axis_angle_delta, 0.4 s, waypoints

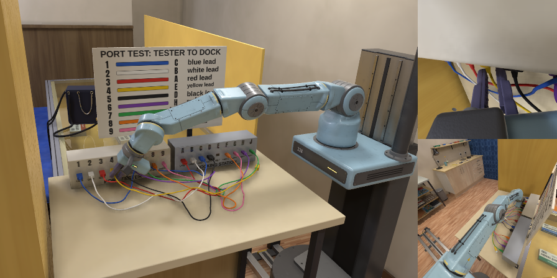R 891 -64 56, 55 -23 -80, -82 1 -57, 12. Base. Camera 1058 972 599, -39 -84 -38, -91 41 5

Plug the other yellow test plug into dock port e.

position: 0.0 0.0 0.2; rotation: 0.96 -0.20 0.20 0.3
base: 0.0 0.0 0.0
